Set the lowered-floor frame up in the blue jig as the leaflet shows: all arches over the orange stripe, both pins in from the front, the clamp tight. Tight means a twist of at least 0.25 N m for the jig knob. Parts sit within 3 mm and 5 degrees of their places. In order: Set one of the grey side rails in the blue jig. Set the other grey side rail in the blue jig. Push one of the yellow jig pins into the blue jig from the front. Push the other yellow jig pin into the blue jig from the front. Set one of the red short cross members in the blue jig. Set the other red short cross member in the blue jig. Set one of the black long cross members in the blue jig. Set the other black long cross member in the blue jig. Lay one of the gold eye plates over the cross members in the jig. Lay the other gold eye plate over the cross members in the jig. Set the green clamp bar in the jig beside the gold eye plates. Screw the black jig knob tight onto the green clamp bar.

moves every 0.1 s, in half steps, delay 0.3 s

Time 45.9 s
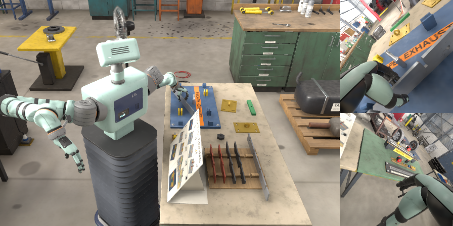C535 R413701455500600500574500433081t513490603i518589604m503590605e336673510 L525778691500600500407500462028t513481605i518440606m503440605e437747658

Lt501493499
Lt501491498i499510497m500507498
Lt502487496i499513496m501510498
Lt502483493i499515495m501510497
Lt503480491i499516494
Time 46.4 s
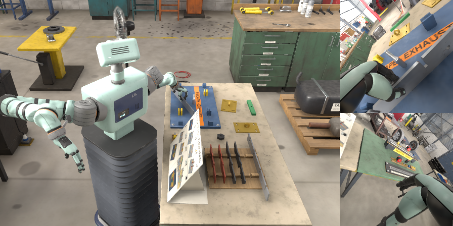C535 R413701455500600500574500433081t513490603i518589604m503590605e336673510 L525778691500600500407500462002t513467604i518452606m503451606e437747658

Lt503478489i499518491
Lt503477488i499516492
hold
hold
L501496498
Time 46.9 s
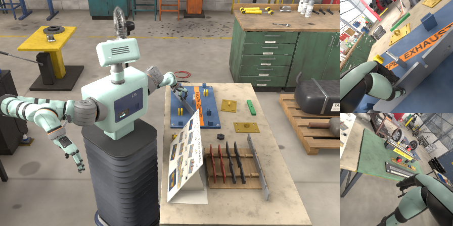C535 R413701455500600500574500433081t513490603i518589604m503590605e336673510 L526778691500600500407500462000t513466604i517454606m504453607e437747658

L500492500
L500488500
L501484498
L501480498
L501478498
L503480497
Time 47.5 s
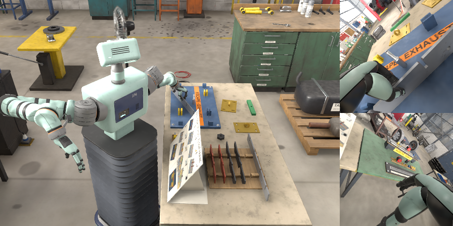C535 R413701455500600500574500433081t513490603i518589604m503590605e336673510 L525778692500600499407499462000t513466604i515454605m504453607e437746658

L501478498
hold
L500488497
hold
hold
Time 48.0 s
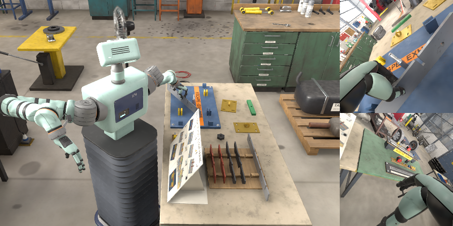C535 R413701455500600500574500433081t513490603i518589604m503590605e336673510 L526775692500600499407499462000t513466604i515453605m504454607e436745660

hold
hold
hold
L501490496
hold
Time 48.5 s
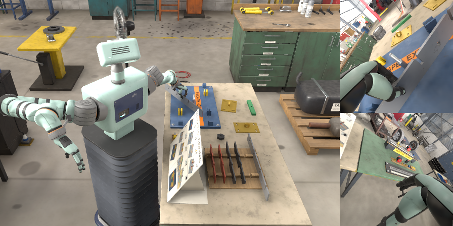C535 R413701455500600500574500433081t513490603i518589604m503590605e336673510 L526775692500600499407500462000t514466604i515453606m504454607e436744660

hold
hold
hold
hold
hold
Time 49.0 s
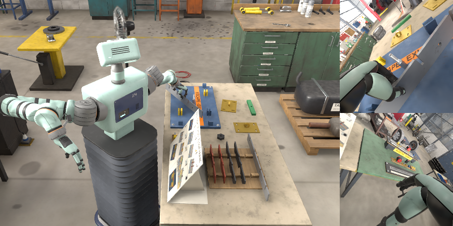C535 R413701455500600500574500433081t513490603i518589604m503590605e336673510 L526774691500600499407500462000t514466604i515453606m504454607e436744660

hold
hold
hold
L500496497
L500500497
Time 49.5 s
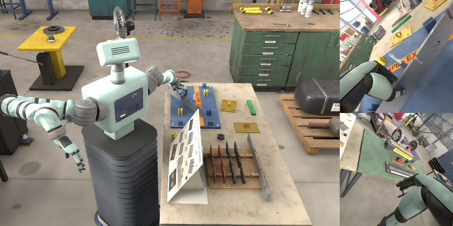C535 R413701455500600500574500433081t513490603i518589604m503590605e336673510 L526775691500600499407500462000t514466604i515453606m504454607e436744660

L500502497
L501502498
L501502498
L500502497
L498500499
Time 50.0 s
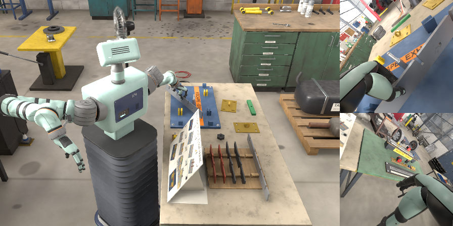C535 R413701455500600500574500433081t513490603i518589604m503590605e336673510 L526776691500600499407500462000t514466604i515453606m504454607e436745659

L497498497
hold
L497498497
hold
L498498499
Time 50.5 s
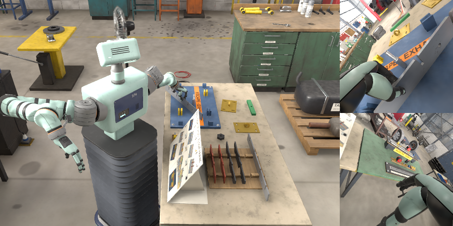C535 R413701455500600500574500433081t513490603i518589604m503590605e336673510 L525778691500600500407500462000t514466604i515453606m504454607e436746658

hold
hold
L500504500499500502500t500497499i501503499m500506497
Lt500499500i501501500m500502499
Lt500500499i500499500m500499500
L500502500t500500499m500498501
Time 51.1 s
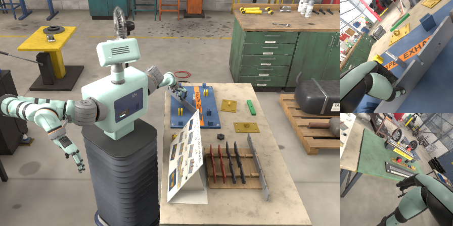C535 R413701455500600500574500433081t513490603i518589604m503590605e336673510 L525778691500600500407500462000t514466604i515453606m504454606e436746657

Lt500501499i499498499m500498500
Lt500502500i499498500m500498500
L503498500500494500500t500505500i499495499m500493499e505508494
L503496500500486500500t499511501i501489500m500487499e508512491
L504496501502484501500t499511501i502491500m500489499
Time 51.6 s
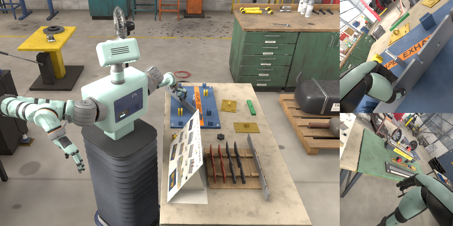C535 R413701455500600500574500433081t513490603i518589604m503590605e336673510 L524779691500600499407499462005t514469604i515450605m504452607e436746657

L504496501502484501500m500494499
L504496501500486500500i502499500
L504498501500492500500
hold
hold
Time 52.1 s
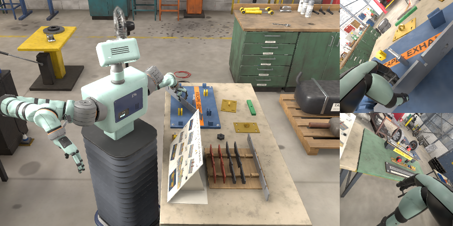C535 R413701455500600500574500433081t513490603i518589604m503590605e336673510 L525778691499600499413499451027t513480605i517440605m503440605e437748656

hold
hold
hold
L504498501
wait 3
L501496498500498500500
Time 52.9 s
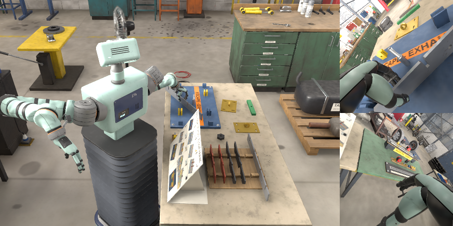C535 R413701455500600500574500433081t513490603i518589604m503590605e336673510 L525778692500600499414499449028t513481605i518440605m503440605e438749656

L501494498
hold
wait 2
Lt500487500i500509501m500511501
Lt500483499
Li500511500m500512499
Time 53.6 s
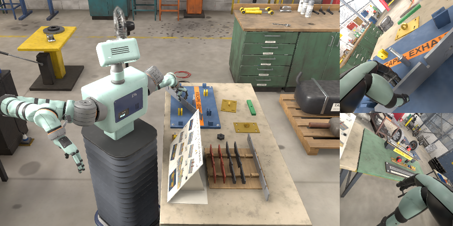C535 R413701455500600500574500433081t513490603i518589604m503590605e336673510 L525778692500600499415499448028t513481605i518440605m503440605e438749656

Li500510498m500509498
Lt501490497m500506498
Lt501490496i500509496m500509496
Lt501487495i499512495m501512494
Lt502485493i499513494m501514492
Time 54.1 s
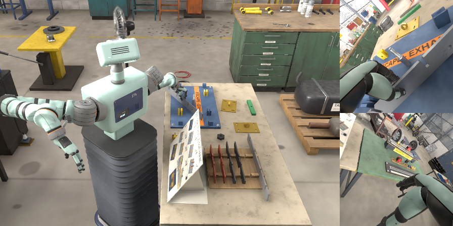C535 R413701455500600500574500433081t513490603i518589604m503590605e336673510 L525778692500600499414499448003t513467605i518452606m503452606e438749656

Lt502481492m501515491
Lt502477490m500515490
Lt502473487
hold
Lt500493498i498503498m500499500
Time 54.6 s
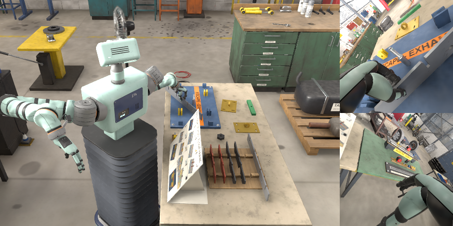C535 R413701455500600500574500433081t513490603i518589604m503590605e336673510 L525778692500600499415499448001t513469605i519456604m505456604e438749656

Lt501489497i497506497m501500500
Lt502484495i497508496
Lt503480493i499512495m501503499
Lt503476490i500515493m500505497
Lt504474488i501517492m500508496
hold
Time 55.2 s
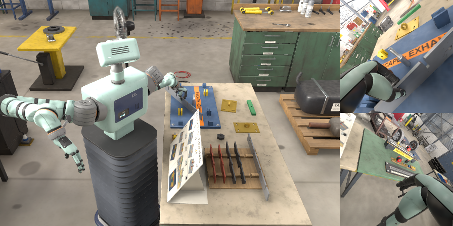C535 R413701455500600500574500433081t513490603i518589604m503590605e336673510 L525778692500600499414499448002t513469605i517455604m504454605e438749656

hold
hold
hold
L503494500
L503492500
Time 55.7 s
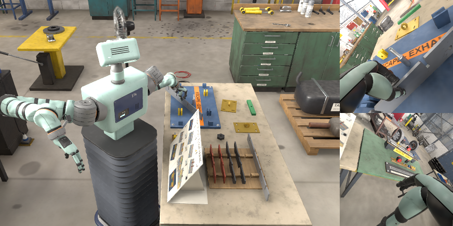C535 R413701455500600500574500433081t513490603i518589604m503590605e336673510 L525778692500600499415499448000t513467605i517455604m504454605e438749656

L503488500
L501482498
L501478498
L503478497
L501478496
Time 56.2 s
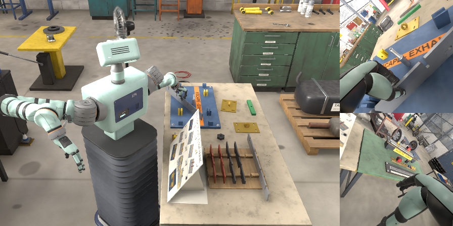C535 R413701455500600500574500433081t513490603i518589604m503590605e336673510 L525778692499600499414499448001t513467605i516455605m504454605e438749656

L500474497
hold
hold
hold
L501484498
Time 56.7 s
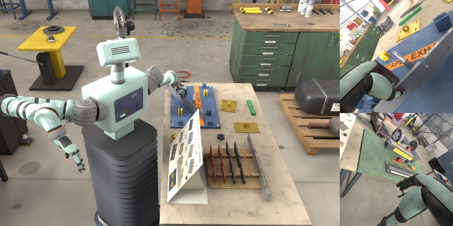C535 R413701455500600500574500433081t513490603i518589604m503590605e336673510 L525774692500600499414499448000t513467605i516454605m504454605e438747659

L500478497
L500472497
L500468497
L500464497e501492511
L501464498e501490514
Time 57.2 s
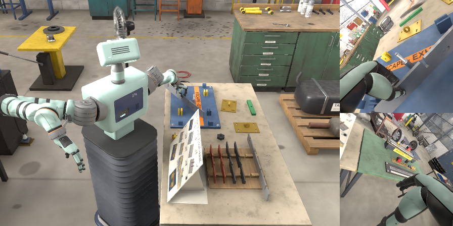C535 R413701455500600500574500433081t513490603i518589604m503590605e336673510 L525772692499600499414499448000t513467605i516454605m504454605e437746660

L501464498e498482519
L500466497e496480517
L500470497e496484515
L501476498e499486514
L501484498e498492509
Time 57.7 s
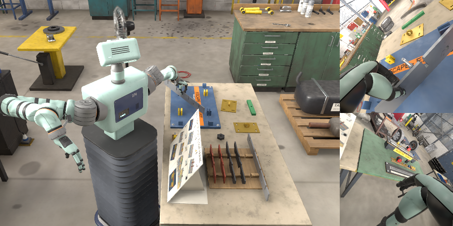C535 R413701455500600500574500433081t513490603i518589604m503590605e336673510 L525765692500600499414499448000t513467605i516454605m504454605e438743663

Le497496503
hold
hold
L501490496
hold
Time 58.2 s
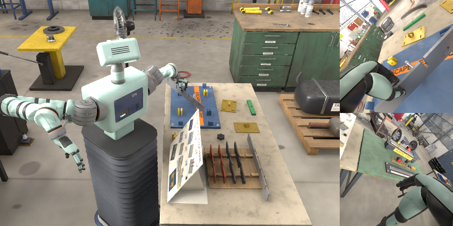C535 R413701455500600500574500433081t513490603i518589604m503590605e336673510 L525761692500600499415499448000t513467605i516454605m504454605e437740665

hold
L498492499501502498500
L498492499501506498500
L500492497500506500500
L498492496500508500500
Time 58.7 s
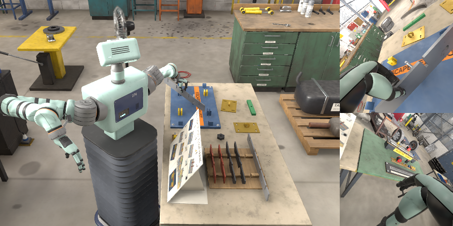C535 R413701455500600500574500433081t513490603i518589604m503590605e336673510 L525761692500600499415499448000t513467605i516454605m504454605e437740665

L497492497500512500500
L497492497500514500500
L497492497500516500500
L495492496500518500500
L495492496498518499500
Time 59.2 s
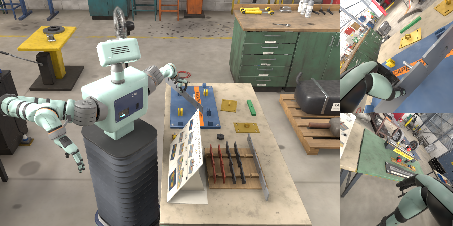C535 R413701455500600500574500433081t513490603i518589604m503590605e336673510 L525762692500600500411500455000t513467605i516454605m504454605e436740665

L495492496498520499500
L495492496498520499500
L494494498500520500500
L496494499500520500500
L497492497498520499500
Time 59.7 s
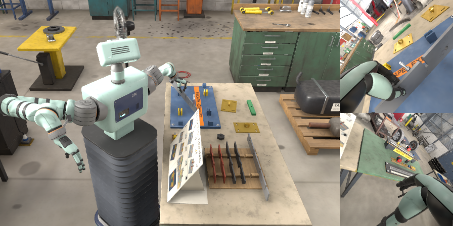C535 R413701455500600500574500433081t513490603i518589604m503590605e336673510 L524762691501600499404500471000t513467605i516454605m504454605e434738665

L495492496498518499500
L495492496500516500500e501504498
L497492497500516500500
L498492496500516500500e506508499
L497492497500512500500
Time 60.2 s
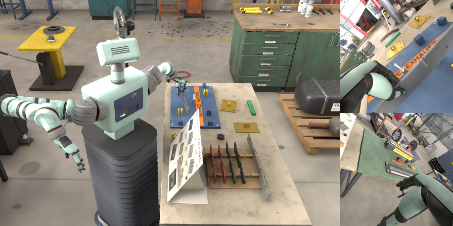C535 R413701455500600500574500433081t513490603i518589604m503590605e336673510 L522763691501600498401501489000t513467605i516454605m504454605e433736665

L498494499500510500500
L500494497500508500500
L498492496500504500500
L500490497500502500500
L500490497500502500500
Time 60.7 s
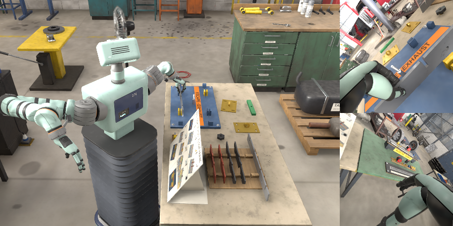C535 R413701455500600500574500433081t513490603i518589604m503590605e336672510 L521763691501600497400501503000t513467605i516454605m504454605e435738665

hold
hold
hold
hold
hold
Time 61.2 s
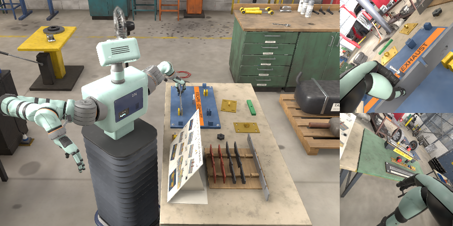C535 R413701455500600500574500433081t513490603i518589604m503590605e336672510 L521763691501600497400501506000t513467605i516454605m504455605e435738665

L500490497
hold
hold
hold
hold
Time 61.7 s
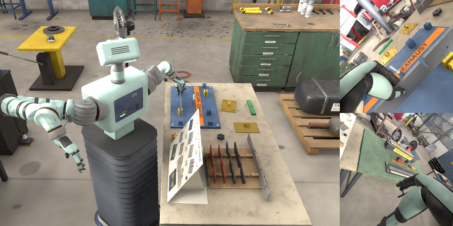C535 R413701455500600500574500433081t513490603i518589604m503590605e336672510 L521763691501600497400501505000t513467605i516455605m504454605e435738665

hold
hold
hold
hold
L501494496
L501496496500502500500
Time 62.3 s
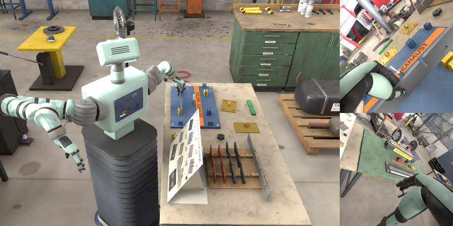C535 R413701455500600500574500433081t513490603i518589604m503590605e336672510 L521763691501600497400501505000t513467605i516454605m504455605e435738665

L500496497
L501498498500502500500
L501498498
L501496498500502500500
L501496498
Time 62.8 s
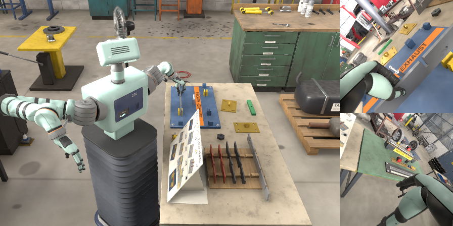C535 R413701455500600500574500433081t513490603i518589604m503590605e336672510 L521764691501600497400501506000t513467605i516454605m504455605e435738665

L500498497500502500500
hold
hold
L501490498
hold
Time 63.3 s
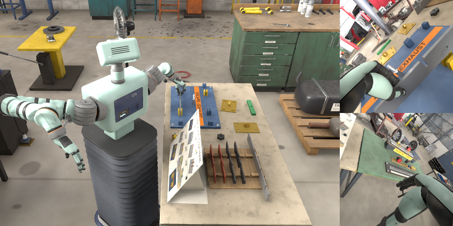C535 R413701455500600500574500433081t513490603i518589604m503590605e336672510 L521766691501600497400501508000t513467605i516454605m504454605e435739664

hold
hold
hold
hold
hold
hold
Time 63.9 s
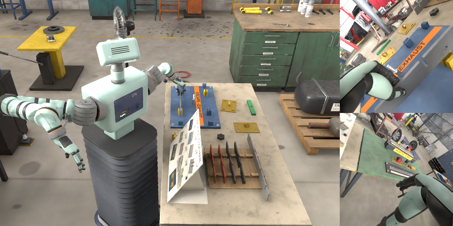C535 R413701455500600500574500433081t513490603i518589604m503590605e336672510 L521766691501600497400501508000t513467605i516454605m504455605e435739664

hold
L500494497498500499500
L501498498
L501502498
L500504497
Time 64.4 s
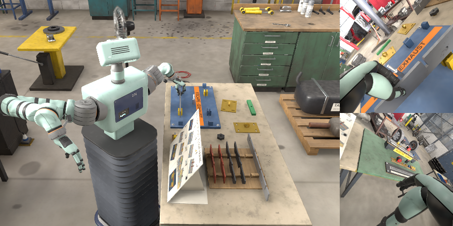C535 R413701455500600500574500433081t513490603i518589604m503590605e336672510 L521766691501600497400501508000t513467605i516454605m504454605e435739664

L500504497
L500504497
L500500497
hold
hold
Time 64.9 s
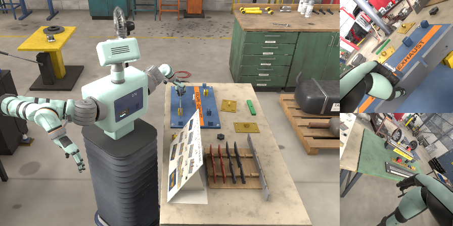C535 R413701455500600500574500433081t513490603i518589604m503590605e336672510 L521769691501600496400502508000t513467605i516454605m504455605e436741663

hold
L501500498e505510497
L501510498
L501518498
L500520497
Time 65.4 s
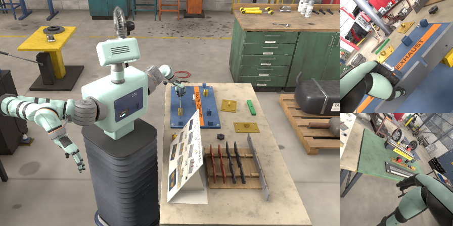C535 R413701455500600500574500433081t513490603i518589604m503590605e336672510 L521770691501600496400502508000t513467605i516454605m504455605e436742662

L500518497
L501512496
L501502496
L500496497
hold
